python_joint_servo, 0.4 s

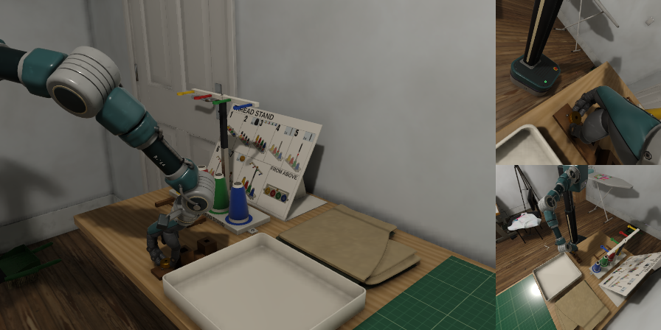R joints 36 84 -95 65 156 -60 -146, 246 -525 807, 3 -1 -100, 7 100 -1, 20, tips 15 29 124, 23 65 125, 6 64 125, -10 40 63, -21 40 57. Torso joints 807. Base. Camera -473 -1095 1384, 84 41 -35, 43 -90 -2
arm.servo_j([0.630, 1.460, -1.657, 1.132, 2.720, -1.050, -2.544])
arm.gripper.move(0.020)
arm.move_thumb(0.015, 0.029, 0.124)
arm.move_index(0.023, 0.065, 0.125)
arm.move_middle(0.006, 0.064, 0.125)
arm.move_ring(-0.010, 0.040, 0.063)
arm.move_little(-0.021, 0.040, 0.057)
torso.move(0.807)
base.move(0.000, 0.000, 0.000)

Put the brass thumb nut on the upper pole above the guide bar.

arm.servo_j([0.681, 1.597, -1.597, 1.286, 2.633, -1.070, -2.416])
arm.gripper.move(0.005)
arm.move_thumb(0.017, 0.051, 0.117)
arm.move_index(0.022, 0.054, 0.121)
arm.move_middle(0.005, 0.054, 0.121)
arm.move_ring(-0.010, 0.040, 0.059)
arm.move_little(-0.021, 0.040, 0.054)
